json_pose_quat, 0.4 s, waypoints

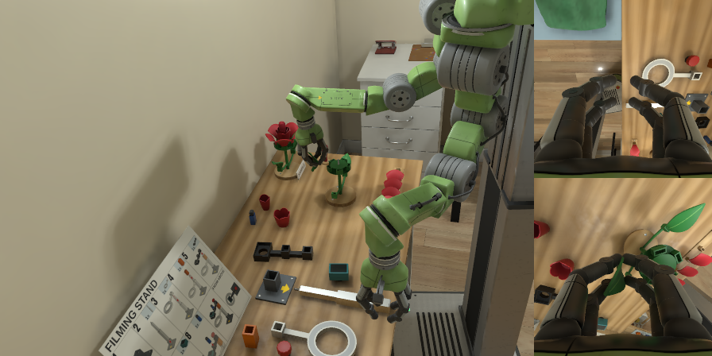R 473 -213 183, -11 -6 -99, -89 -44 12, 0, tips 19 -7 145, 18 6 146, -18 8 145, -18 -6 146. L 281 498 255, 0 0 -100, 97 -23 0, 18, tips 18 17 146, 18 -17 147, -18 -17 147, -18 17 147. Base. Camera 327 1185 1094, 19 -80 -56, -98 -14 -14
{"right": {"position": [0.473, -0.213, 0.183], "rotation": [0.055, 0.849, -0.524, -0.028], "gripper": 0.000, "thumb": [0.019, -0.007, 0.145], "index": [0.018, 0.006, 0.146], "middle": [-0.018, 0.008, 0.145], "ring": [-0.018, -0.006, 0.146]}, "left": {"position": [0.281, 0.498, 0.255], "rotation": [0.001, -0.785, -0.619, 0.000], "gripper": 0.018, "thumb": [0.018, 0.017, 0.146], "index": [0.018, -0.017, 0.147], "middle": [-0.018, -0.017, 0.147], "ring": [-0.018, 0.017, 0.147]}, "base": [0.000, 0.000, 0.000]}

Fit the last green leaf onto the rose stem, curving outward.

{"right": {"position": [0.445, -0.166, 0.167], "rotation": [0.227, 0.929, -0.293, -0.003], "thumb": [0.019, 0.012, 0.134], "index": [0.018, -0.024, 0.126], "middle": [-0.018, -0.021, 0.127], "ring": [-0.018, 0.024, 0.126]}}
